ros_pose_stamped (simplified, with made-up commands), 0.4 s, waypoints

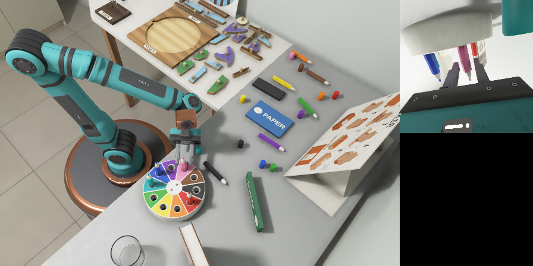R 453 -88 88, 34 -93 -14, 94 34 -1, 34. Base. Camera 704 -513 1027, -22 50 -84, 92 39 -1
pose: {position: {x: 0.4532, y: -0.0884, z: 0.0879}, orientation: {x: 0.431, y: 0.620, z: -0.377, w: 0.536}}
gripper: {position: 0.0341}
base: {forward: 0.0000, left: 0.0000, turn_left: 0.000}

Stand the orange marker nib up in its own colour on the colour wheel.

pose: {position: {x: 0.4740, y: 0.0642, z: 0.1161}, orientation: {x: 0.421, y: 0.716, z: -0.328, w: 0.450}}
